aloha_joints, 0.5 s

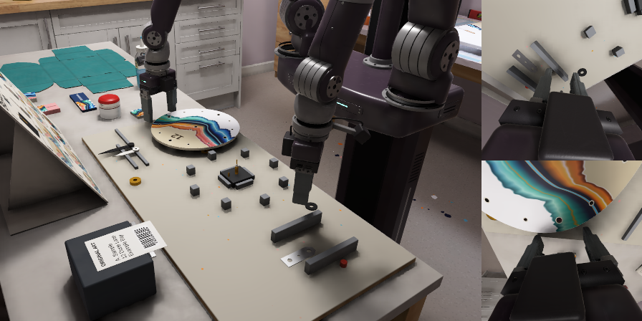R joints 28 36 25 96 1 23 -136, 403 -374 35, 1 0 -100, 96 30 1, 80. L joints 3 8 43 105 2 24 -55, 373 202 92, 1 -1 -100, -77 -64 0, 39. Torso joints 715. Base. Camera 862 685 562, -50 -70 -51, -83 56 3
[0.054, 0.141, 0.747, 1.830, 0.032, 0.416, -0.961, 0.41, 0.497, 0.620, 0.437, 1.679, 0.012, 0.395, -2.379, 0.85, 0.715, 0.000, 0.000, 0.000]

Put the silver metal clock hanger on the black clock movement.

[0.312, 0.217, 0.687, 1.725, 0.003, 0.502, -1.087, 0.41, 0.497, 0.620, 0.437, 1.679, 0.011, 0.395, -2.378, 0.85, 0.715, 0.000, 0.000, 0.000]
